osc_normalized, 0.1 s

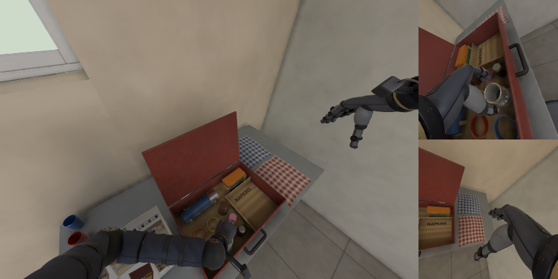R 449 -414 564, 0 0 -100, 100 0 0, 96, tips 15 -12 123, 21 106 124, 4 106 125, -13 107 122, -28 104 102. L 297 -92 97, 1 1 -100, -81 59 -1, 72, tips 15 -4 124, 24 -90 125, 6 -91 125, -10 -40 66, -21 -39 59. Base. Head -3 42. Camera 134 -5 827, 75 -4 -67, -5 -100 0

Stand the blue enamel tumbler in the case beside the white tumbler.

[0.000, -0.002, -0.001, 0.000, 0.000, 0.000, -1.00, 0.000, 0.000, 0.000, 0.000, 0.000, 0.000, 0.000, 0.000, 0.000, 0.000, 0.000, 0.000, 0.000, 0.000, 0.000, 0.031, 0.084, 0.104, -0.006, 0.017, -0.006, -0.51, 0.000, 0.000, 0.000, 0.000, 0.000, 0.000, 0.000, 0.000, 0.000, 0.000, 0.000, 0.000, 0.000, 0.000, 0.000, 0.000, 0.000, 0.000, 0.000, 0.000]
